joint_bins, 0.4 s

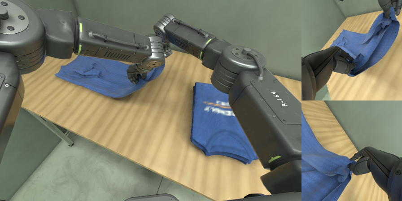R joints 86 11 -87 42 60 -60 46, 742 -114 162, 0 0 -100, 99 -13 0, 0, tips 14 41 101, 18 52 106, 2 42 103, -11 41 103, -24 43 92. L joints 110 2 -122 84 82 -75 123, 567 -13 162, 0 -9 -100, -78 -62 6, 0, tips 16 -43 101, 18 -53 107, 3 -41 103, -11 -40 103, -24 -43 92. Torso joints 713. Base. Head -6 52. Camera 130 -8 576, 62 -6 -79, -10 -99 0

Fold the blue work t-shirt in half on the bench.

129 126 130 125 130 128 122 0 129 129 127 128 127 128 128 128 128 128 128 128 128 127 128 129 131 130 129 130 128 124 0 128 128 128 128 128 128 128 128 128 128 128 128 128 128 128 128 128 128 128 128 128
